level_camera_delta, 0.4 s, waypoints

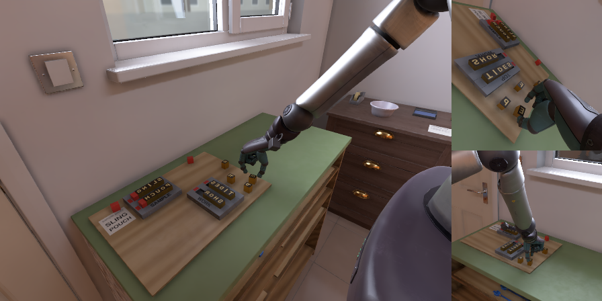R 79 449 597, 1 100 0, -88 0 47, 20, tips 15 22 124, 16 71 125, 7 44 74, -10 40 66, -21 39 59. Base. Camera 1361, -1 52 85, 100 2 0

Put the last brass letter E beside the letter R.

R501517500500500500490t500507500i500493500m500500500r500500500l500500499
